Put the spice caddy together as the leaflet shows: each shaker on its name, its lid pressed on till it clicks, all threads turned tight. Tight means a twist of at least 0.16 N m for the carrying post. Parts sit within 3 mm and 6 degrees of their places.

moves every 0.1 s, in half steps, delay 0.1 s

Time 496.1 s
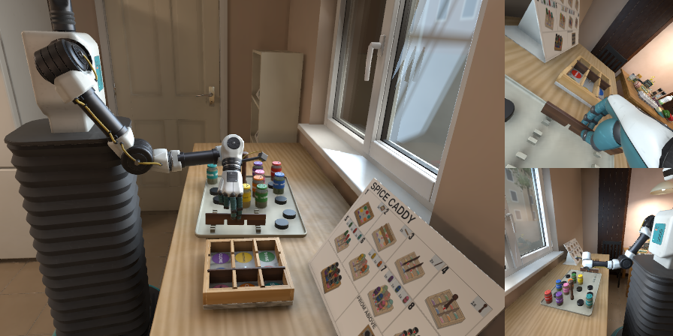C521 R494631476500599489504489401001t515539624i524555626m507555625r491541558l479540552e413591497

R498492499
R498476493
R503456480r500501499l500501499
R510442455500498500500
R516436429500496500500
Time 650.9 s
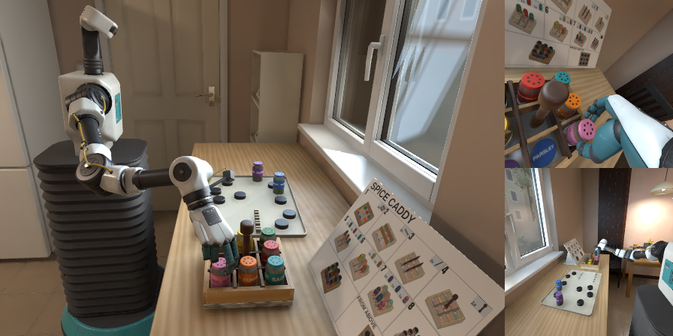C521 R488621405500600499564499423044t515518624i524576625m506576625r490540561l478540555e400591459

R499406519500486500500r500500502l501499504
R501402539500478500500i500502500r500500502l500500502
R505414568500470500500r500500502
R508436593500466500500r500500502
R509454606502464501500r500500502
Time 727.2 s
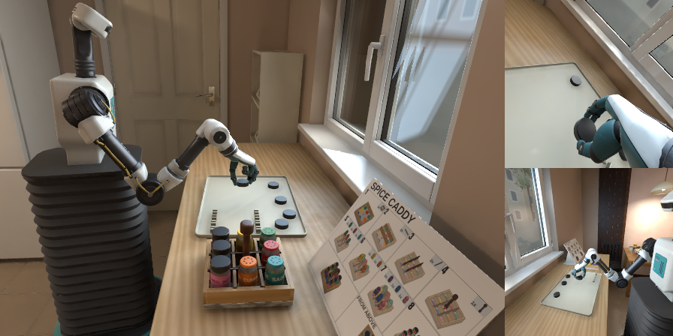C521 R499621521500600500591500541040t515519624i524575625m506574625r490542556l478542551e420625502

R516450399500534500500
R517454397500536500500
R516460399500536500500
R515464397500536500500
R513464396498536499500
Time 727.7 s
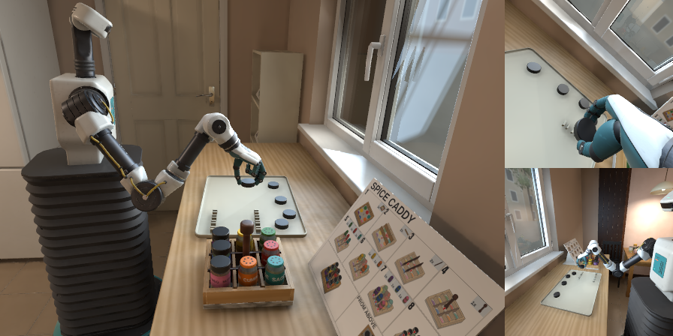C521 R503611497500600500599500513040t515519625i524575625m506574625r490543556l478542551e424618481

R512468393498538499500
R510470393498538499500
R509474395500536500500
R508474392500536500500
R506476391498536499500
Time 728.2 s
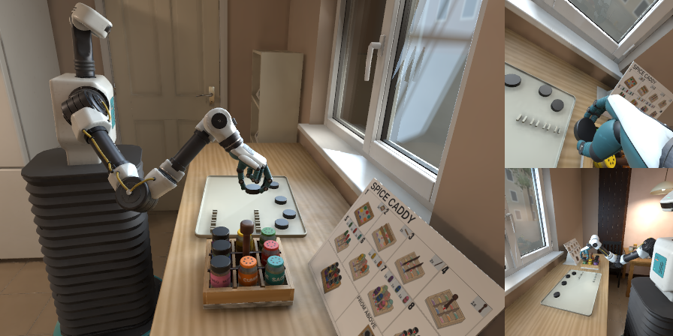C521 R507604469500600500598500480040t515519625i524575625m506574625r490543556l478542551e422606459

R506476393498534499500
R504478393498534499500
R499480393499532497500
R496482392499532497500
R493484388500532500500
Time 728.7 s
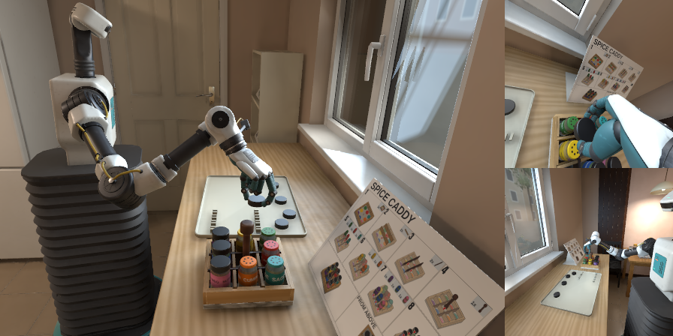C521 R508598437500600500586500448040t515519625i524575625m506574625r490543556l478542551e418591442

R487490393500530500500
R483498396498530499500
R478516411498528499500
R476534433498524499500
R482544463498516499500
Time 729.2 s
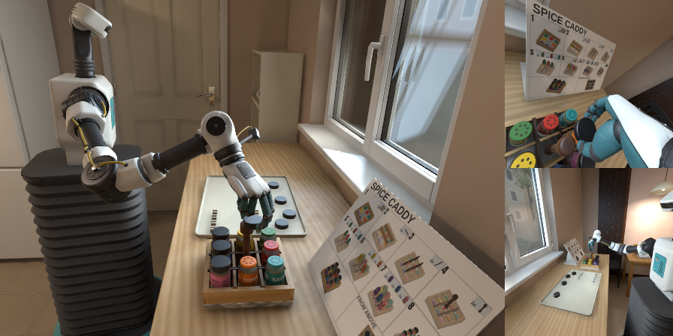C521 R506599412500600501571500429040t515519625i524575625m506574625r490543556l478542551e414584436

R490544488500510500500
R496536499
R497526501
R497518503
R497514503
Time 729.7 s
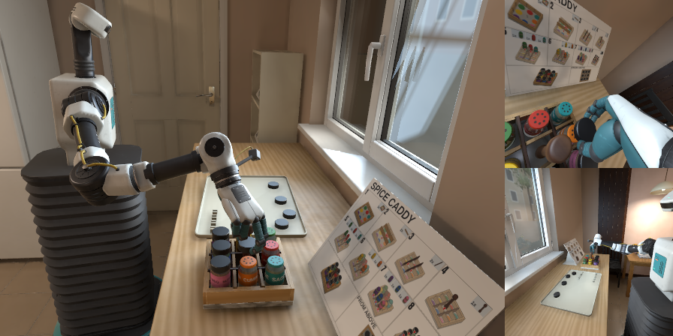C521 R503610407500600500564500423040t515519625i524575625m506574625r490543556l478542551e409584434

R497510503
R497506501
R497502501
R497500503
R497498503
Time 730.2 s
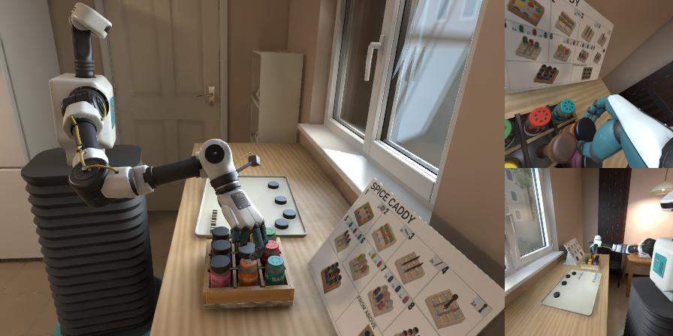C521 R503613407500600500564500423040t515519625i524575625m506574625r490543556l478542551e408585434

hold
hold
R500506500t503526493i499487497m500489497r500500501l500500501
R503514499t504539486i498480495m500482494
R502518501t505542483i498478494m500480493
R500518500t505543482i497476493m500478492l501500500
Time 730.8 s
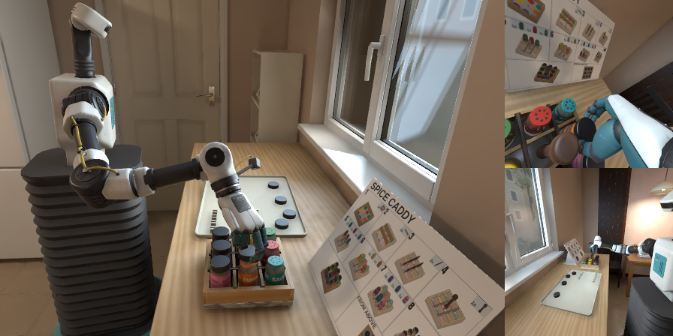C521 R504615407500600500564500423039t515521624i524574625m506574625r490543556l478542552e409587435

R497520501r500500499
R496518500
R496518500l500500499
R497520501
R497522501
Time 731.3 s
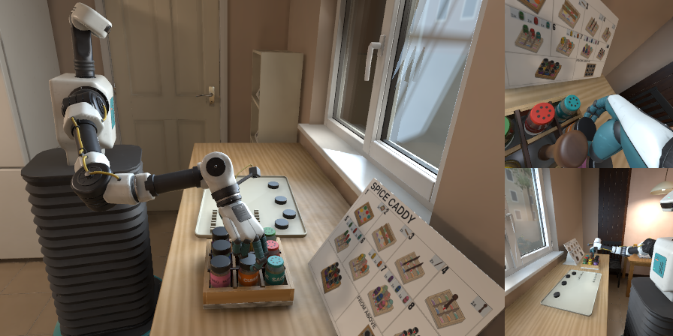C521 R504621406500600500564500423038t515521624i524574625m506574625r490543556l478542551e408589435

R497528501
R498532499
R498536499
hold
R497532501
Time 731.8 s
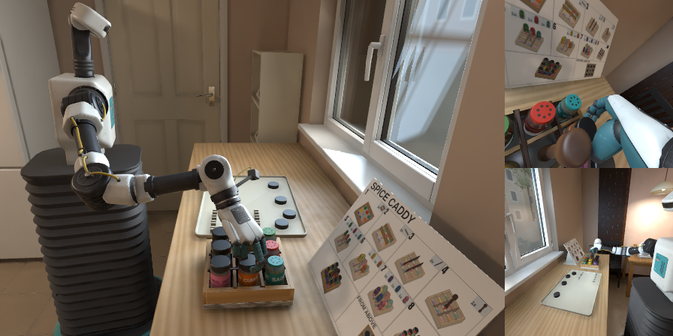C521 R504622406502600499565498424038t515520624i524573625m506573624r490543556l478542551e408591436

R497532501
hold
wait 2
R497520503
R497512503t503535489i498484496m499485496
R499506504t501512498i499494499m500494499
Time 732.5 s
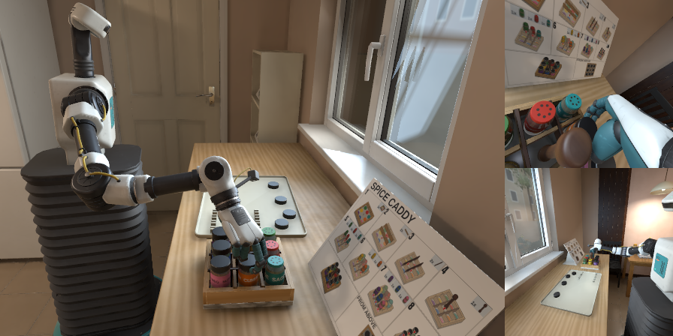C521 R504622406501600499565499424038t515519624i524573625m506572624r490543556l478542551e408591436

R497502503t500499500i500501500m500501500
R496502505t500497500i500503500m501503500
Rt500496499i500505500m500505500
Rt500493500i500508501m500509501r500498504l500498504
Rt500496500m500506501r500499504l500499503
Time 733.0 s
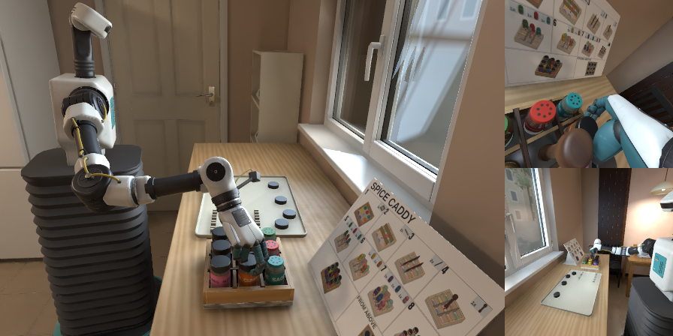C521 R504623406500600500564500423047t515515624i524577625m506577624r490543556l478542551e408590436

Rt500499500i500502500m500502501r500498507l501498506
Rl501500503
R497492501r500500504l500500503
R497474501t500501500r500500502l500500502
R497450501t500498500i500502500m500502500r500500502
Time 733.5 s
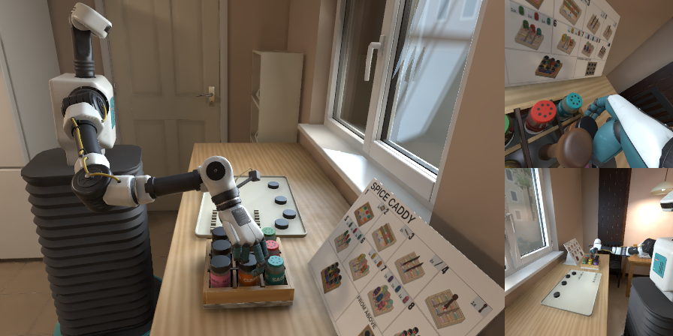C521 R504621406500600500564500423053t515512624i524581625m506580625r490541564l478540558e408590435

R497420501
R498402506m500502500r500500501l500500501
R501408520500490500500r500500501
R507426539500480500500
R516448566498472499500l501499501
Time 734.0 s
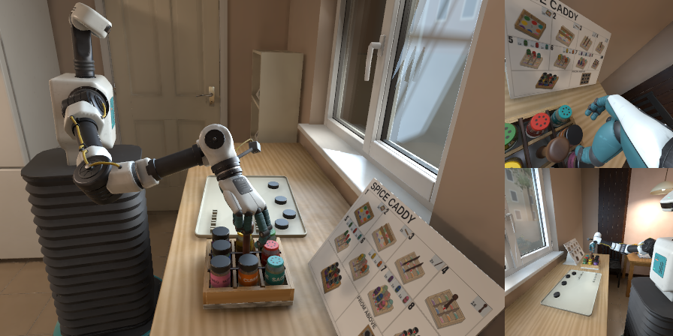C521 R505603409500600500568500426057t514511624i524582625m506582625r490540566l478540559e411584435

R525470593498468499500
R528494602500464500500
R529510605500462500500
R529522600500462500500
R529530600501464498500
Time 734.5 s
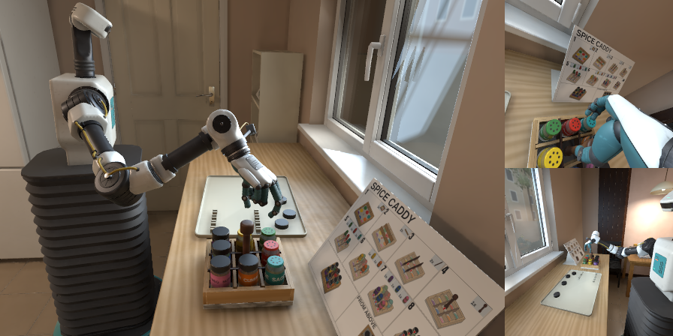C521 R512600432500600499587499450057t514510624i524583625m506582625r490540566l479539560e419591443

R530536597501464498500
R531542595500464500500
R531546593500466500500
R531548593500468500500
R532552591500470500500
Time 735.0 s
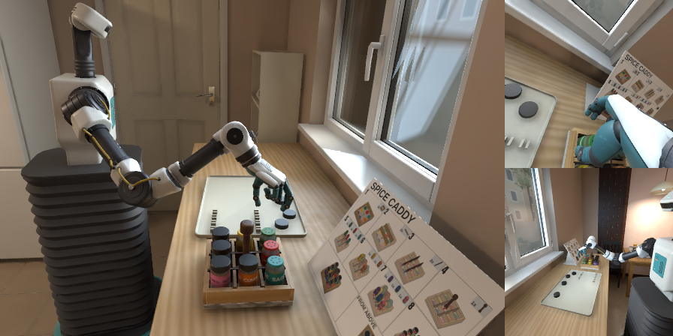C521 R520611457501600499598499480057t514510624i524583625m506582625r490540566l479539560e426603459

R532554587500472500500
R531558584500474500500
R529558581500476500500
R527564576500478500500
R523564564500480500500
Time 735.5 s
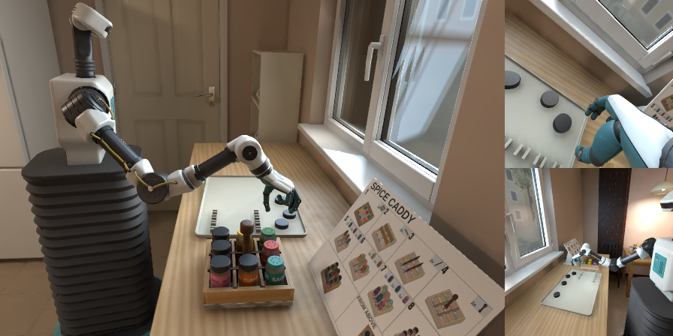C521 R529626479500600500600500504057t514510624i524583625m506582625r490540566l479539560e431610478

R513552539501488498500
R504538517501494498500
R499520504
hold
hold
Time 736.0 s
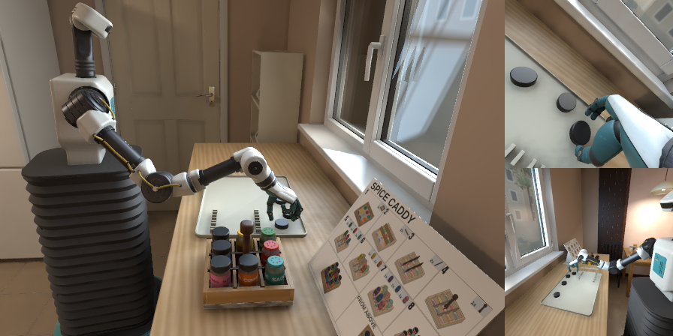C521 R532638486500600500599500512057t515510624i524583625m506582625r490540566l479539560e432612486

R497504501
R495514502
R495518502
R497514501t500505500i500495500m500495500
R497508501t501505500i499498500m500498500r500500499l500500499
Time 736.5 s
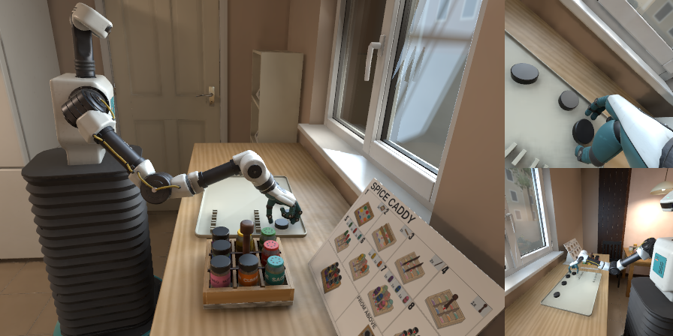C521 R532641486500600500599500512057t515511624i524582625m506582625r490540566l479539560e431613486

R497504501i500496500m500496500r499500500l500500499
R497500501t500505500i500498500r500500499
Rt500499500i500500501m500499500r500500501l500500501
Rt500505500i500498500m500498500r500500499l500501500
Rt500503500i500495500m500495500r500500501l500500501
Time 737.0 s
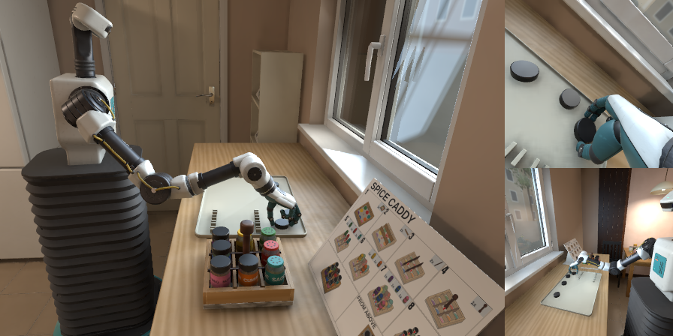C521 R532642486500600500599500512047t515516624i524579626m506578625r490540566l479539560e430613486

Rt500504501i500494500
Rt500499500i500495500m500501500
Rt500504500i500499500m500499500r500500499l500500499
Rt501511498i499498499m500496499r500500497l501500498
Rt501516497i499495499m500493498l501500497
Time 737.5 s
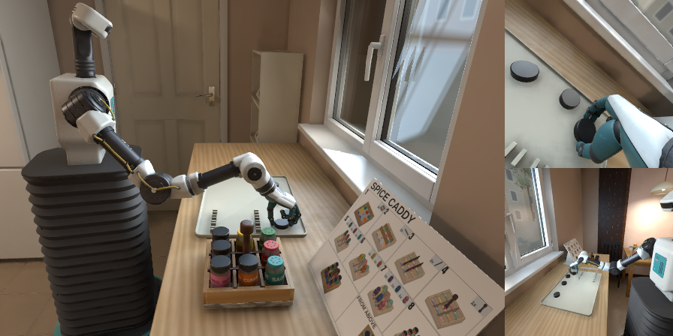C521 R532642486500600500599500512043t515517624i524575626m506576625r490540566l478539559e430613486

Ri499494499r500500497
Rt501514498i499492499m500492498r500500497l501500497
R497488501r500500497
R497478501r500500497l501501498
R497466501r500500497l500500498
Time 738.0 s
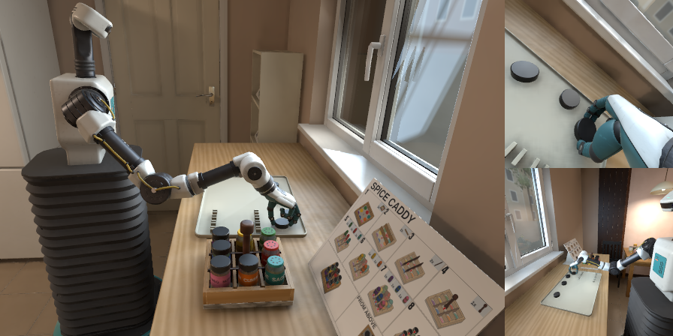C521 R532641486500600500599500512040t515519624i524574625m506575625r490540561l479539555e430613486

R497464501
R497476501t501515497r500501497l500500498
R497488501
hold
Rr499501499l500501499
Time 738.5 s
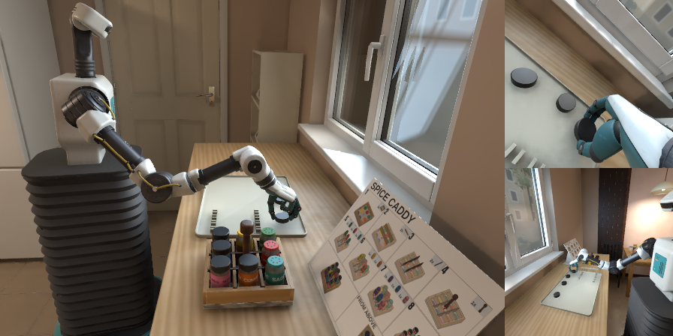C521 R532636486500600500599500512040t515519624i524574625m506575625r490541557l479540552e432612486

hold
R494484498500496500500
R489464489500490500500r500502499l500501499
R480442469500482500500
R465428446499472502500
R452426429501466503500
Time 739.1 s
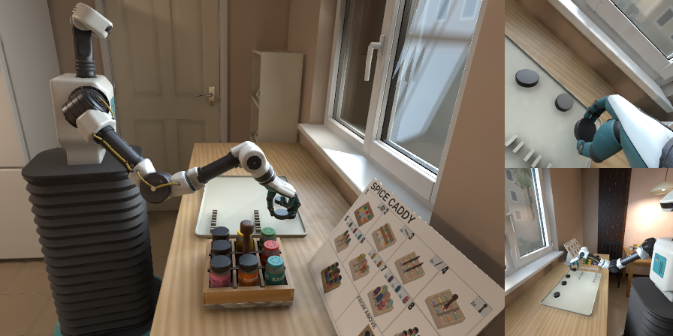C521 R529629481500600500598500521040t515519624i524574625m506575625r490543556l478541551e431609476

R447428420501462503500
R443434417499460502500
R442436414500460500500
R442440414502460501500
R443442413502462501500
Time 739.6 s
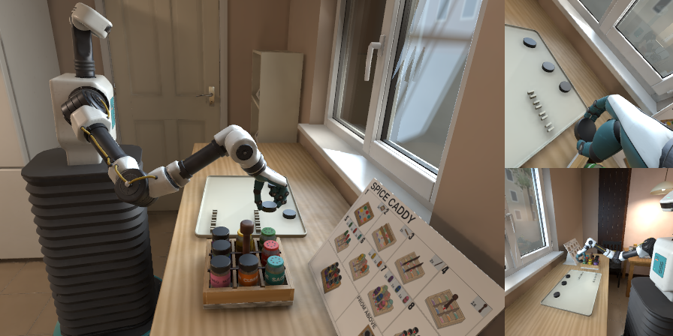C521 R516612460499600499585501553040t515519624i524574625m506575625r490543556l478541551e422593447

R440452414502466501500
R440468416503468499500
R447488429503474499500
R464512454502482501500
R482526480502490501500
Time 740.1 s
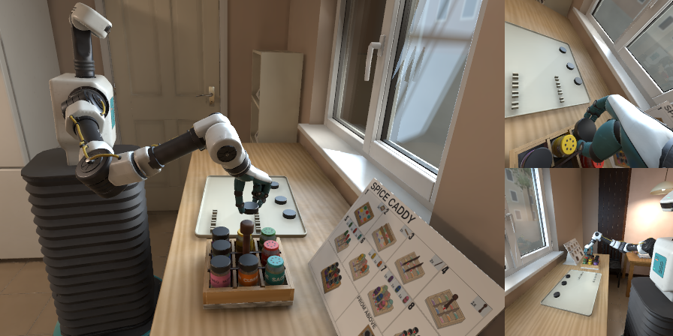C521 R503605441500600500568500574040t515519624i524574625m506575625r490543556l478541551e413578433

R493528495500494500500
R496522500
R497516503
R497510503
R497508501
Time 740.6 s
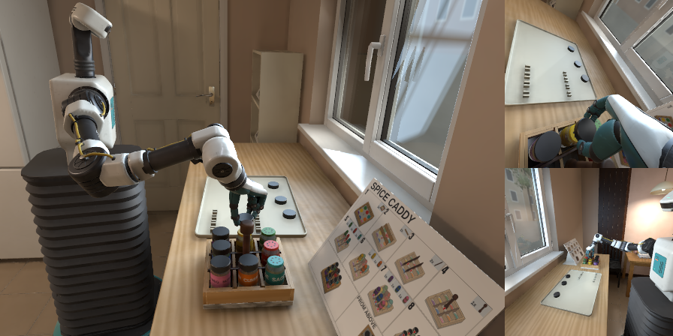C521 R501611438500600500564500577040t515519624i524574625m506575625r490543556l478541551e411578432

R497506501
hold
R497500503
hold
hold
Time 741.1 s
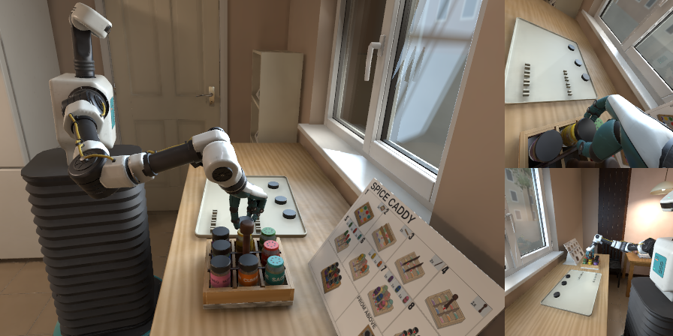C521 R501613438500600500564500577040t515519624i524574625m506575625r490543556l478541551e410579432

hold
R497504503t501525494i499488498m500488497r500500501l500500501
R497512503t503539486i498481495m499481494
R497518503t504542483i498479494m499479493
R497520501t504543483i498478494m499478492r500500499l501500500
R497520501m500477492
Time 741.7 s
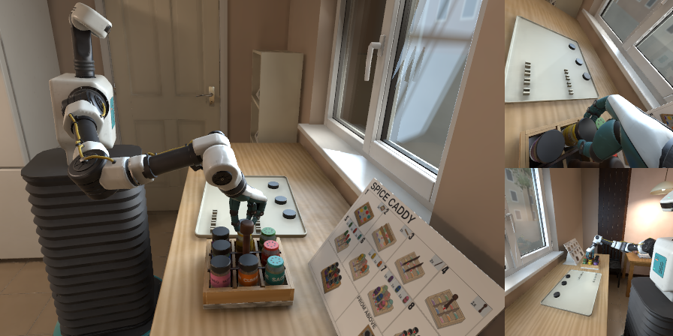C521 R501616438500600500564500577038t515521624i524574625m506575625r490543557l478541552e410580432

R497518503l500500499
R497518503i497478494
R497518501
R499520502
R499528502
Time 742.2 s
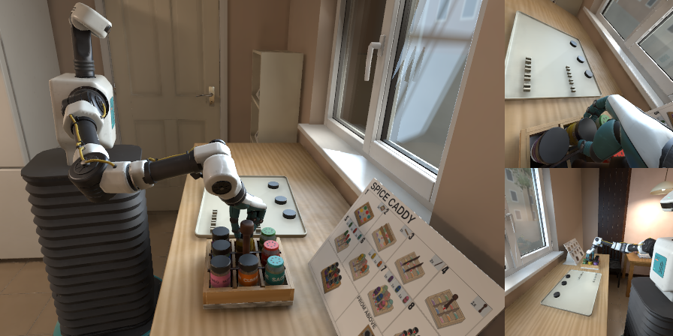C521 R501621438500600500564500577038t514521624i524573625m506575625r490543556l478541551e410582433

R500532500
R500532500
R500530500
R500524500
hold
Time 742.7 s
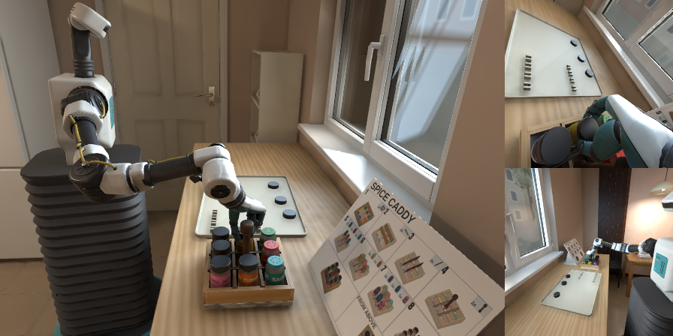C521 R501623438501600500564499577038t514520624i524572625m506574625r490543556l478541551e410583434

hold
R500516500
R500510500t504534489i498484496m499483495
R500506500t501512498i499494499m500494499
R500502500t500499500i500501500m500501500
Rt500497500i500503500m500503500
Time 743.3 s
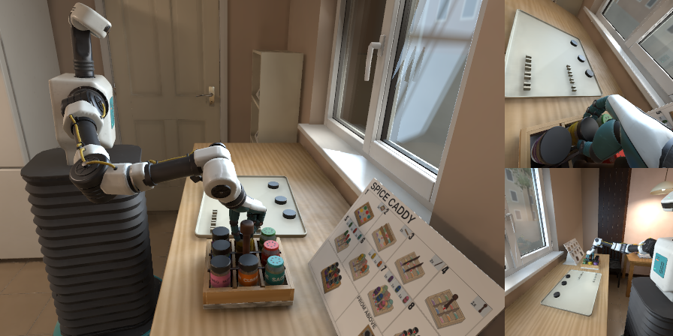C521 R501623438501600500564499577040t515519624i525573625m506575625r490543556l478541551e410583433

R497502501t500496500i500505500m500505500
Rt500492500i499508500m500508500r500500503l501499504
Rt500494500i499505500m500504500r500499504l501499503
Rt500498500i499502500m500500501r500498507l501498506
Rm500498500r500499504l500500503
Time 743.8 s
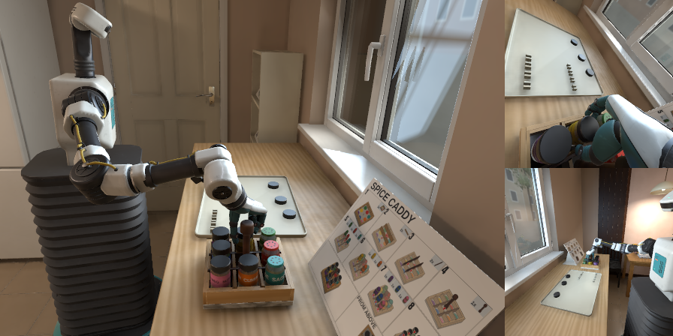C521 R501624438500600500564500577055t515511624i524581625m506582625r490542559l478540554e410583433

R497492501i500499500r500501503l500500503
R497474501t500501500r500500502l500500502
R499452504t500498500i500502500m500502500l501499503
R508444520500502500500l500500501
R519452541500504500500r500499501l500500501
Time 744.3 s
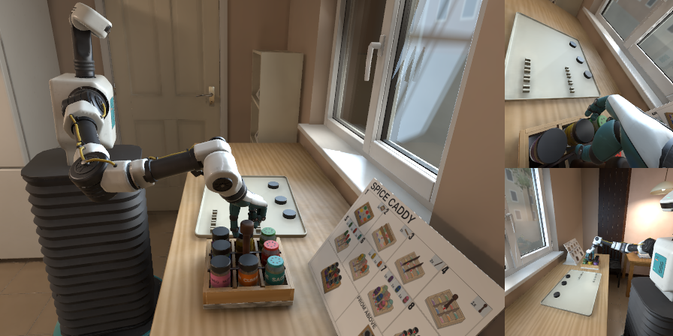C521 R501618438500600500564500577055t515512624i524581625m506581625r490541564l479539559e410581433

R530468569499504502500m500501500r500499501
R536480592497506501500r500499501
R535492607497506501500r500500501
R529498611498506499500
R524504612500506500500
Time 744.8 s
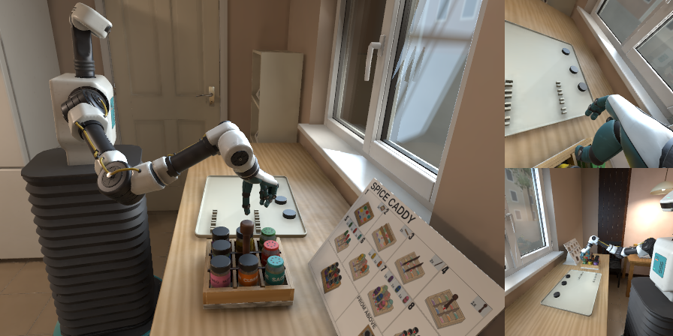C521 R510612459499600499567502574057t515511624i524583625m506583625r490540566l478539560e420590444

R521506610500506500500
R518508611497506501500
R516510611497506501500
R516510613500506500500
R516510613500506500500
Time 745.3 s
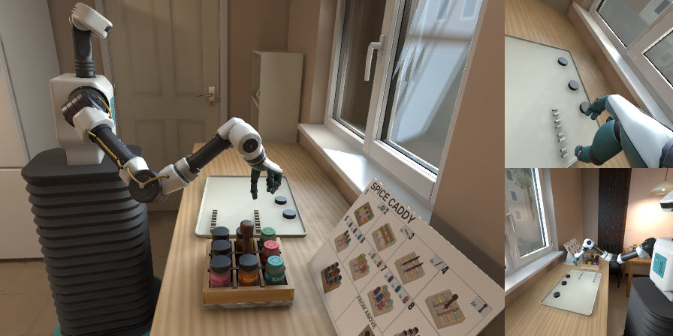C521 R516615488498600498571503570057t515511624i524583625m506583625r490540566l478539560e431603466

R514512612498506499500
R514514610
R514514612501504498500
R514514612501506498500
R513514609501506498500
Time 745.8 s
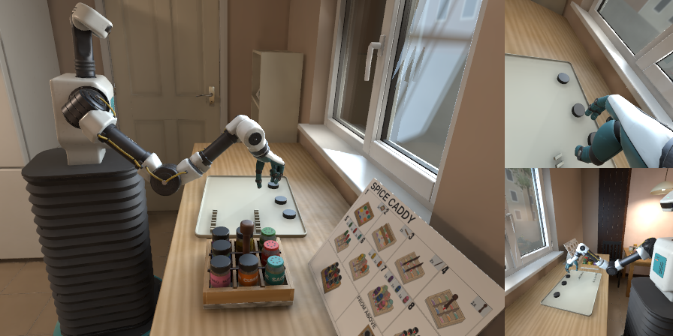C521 R520619517498600499575502566057t515511624i524583625m506583625r490540566l478539560e436609495

R514516610501506498500
R516516611501506498500
R516518611
R518520607501504498500
R519526603501506496500
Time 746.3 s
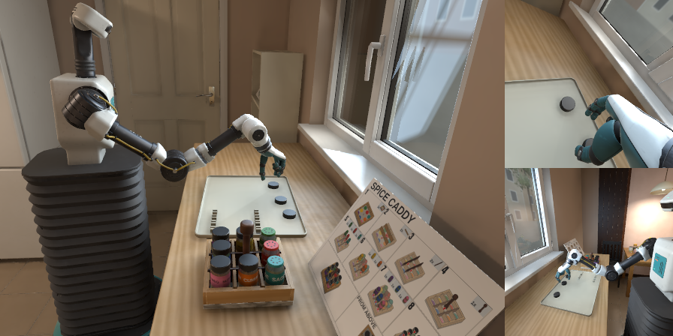C521 R525625545498600499578502563057t515511624i524583625m506583625r490540566l478539560e436607520

R521536593
R519544575501504498500
R511546545
R503538516
R498522499
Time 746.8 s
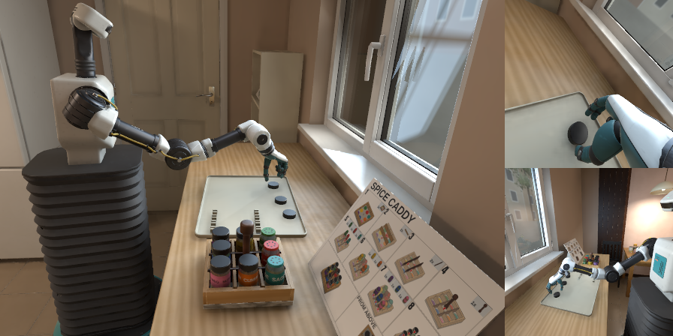C521 R530635564499600500580501560057t515511624i524583625m506583625r490540566l478539560e436601533

hold
hold
R497496501499500497500
hold
hold
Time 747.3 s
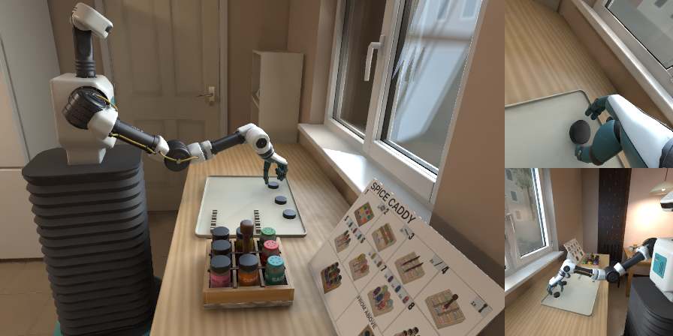C521 R530637563500600500580500560057t515511624i524583625m506583625r490540566l478539560e435602533

R497504501
R497514501
R497520501
R497516501t500505500i500495500m500495500
R497510501
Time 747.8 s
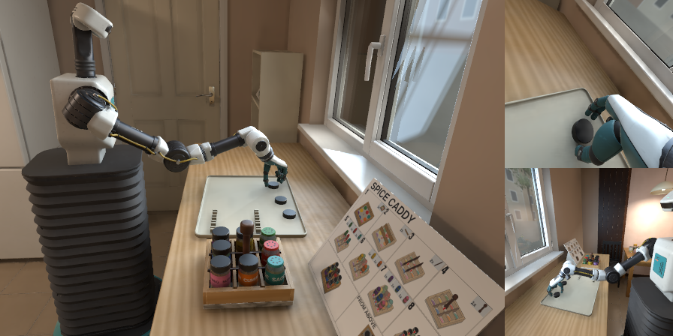C521 R530641564500600500580500560057t515511624i524582625m506583625r490540566l478539560e434603533

R497506501t500501500i500499500m500499500
Rt501506500i500498500m500498500r500500499l501500499
R497498501t500499500i500500501m501500500r499500500l501500500
Rt500505500i500497500m500497500r500500499l500500499
Rt500504500i500495500m500496500r500500501l500500501
Ri500494500m500495500
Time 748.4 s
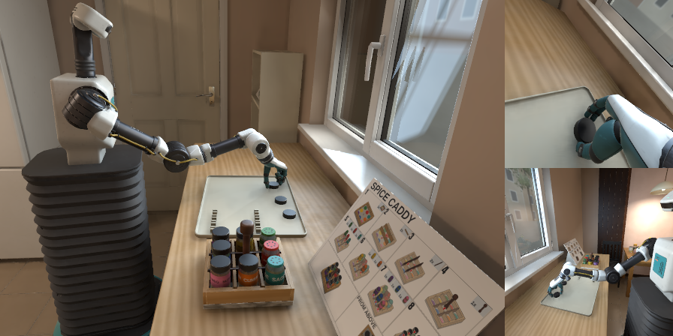C521 R530642564500600500580500560047t515516625i524578626m507578625r490540565l479539559e434603532

Rt500499500i500498500m500500501
Rt500506499i500498499m500499499r500500499l500500499
Rt501512498i499496499m500496499r500500497l500500497
R497496501t501516497i499494499m500494498l501500497
R497488501m500493498r500500497
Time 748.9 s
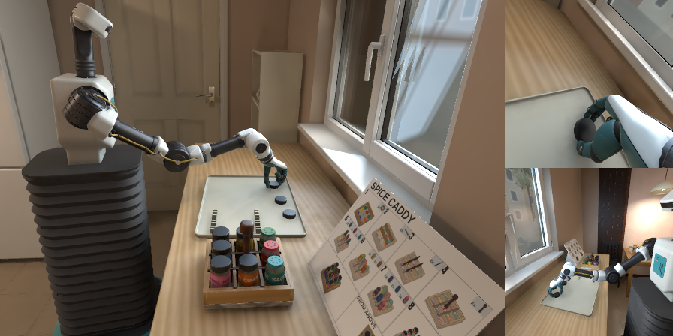C521 R530642564500600500580500560042t515519624i524575625m506576625r490540565l478539559e434603532

R497478501t501514497i499492499m500492498r500500497l501501498
R497468501l500500498
R497464501r500500497l500500498
R497474501r500500497l500500498
hold
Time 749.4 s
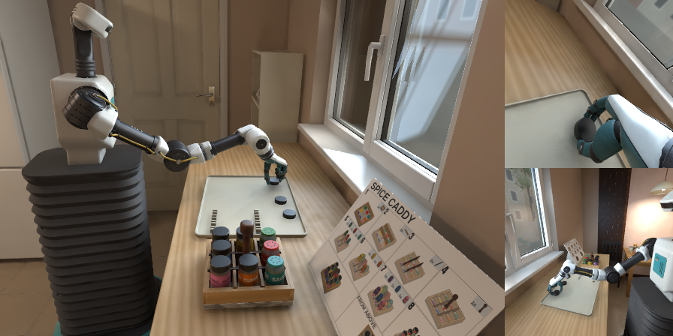C521 R530638563500600500580500560040t515520624i524575625m507575625r490540561l479540555e435603533

Rr500501497l500501498
hold
hold
R497476490500506500500r499501499l500501498
R498454476500512500500
R499440446500516500500
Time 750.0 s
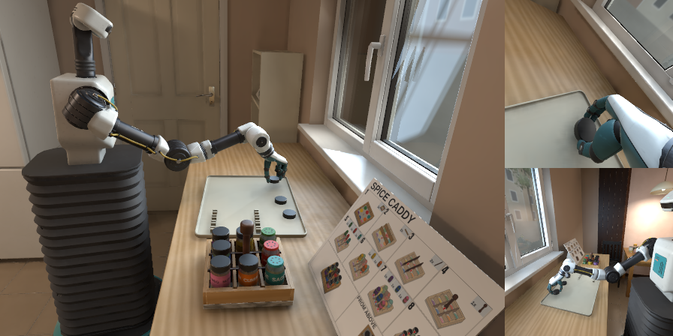C521 R530635563500600500581500559040t515520624i524575625m507575625r490541557l478541552e435602533

R499440418500520500500r500502499
R497446401500524500500
R492454395499526502500
R491462394499524502500
R491464394499524502500
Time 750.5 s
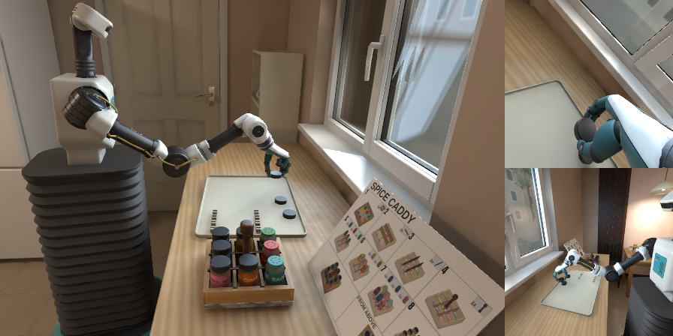C521 R529622542500600500590500543040t515520624i524575625m507575625r490543556l478542551e436606523

R489468391499526502500
R490468390500526500500
R489470391500526500500
R488472389499526502500
R488474389499526502500
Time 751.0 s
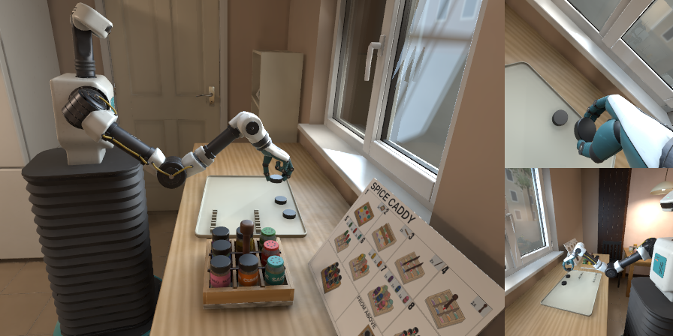C521 R527614513500600500598500521040t515520624i524575625m507575625r490543556l478542551e437608505

R487476391498526499500
R487476391498526499500
R487476391500524500500
R488476389500524500500
R487478391500524500500
